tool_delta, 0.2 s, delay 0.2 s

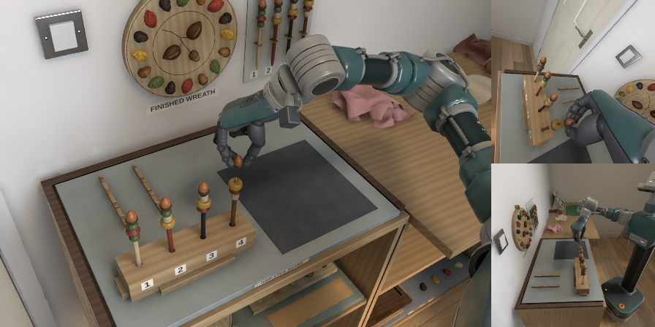R 17 552 625, 0 100 0, -97 1 23, 10, tips 15 34 124, 24 60 126, 6 58 125, -10 43 56, -22 42 51. Base. Camera 785, 3 67 74, 100 -5 0

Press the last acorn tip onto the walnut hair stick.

R502500500500500500490t502511497i498491497m500497499r500500500l501499500 B500500500
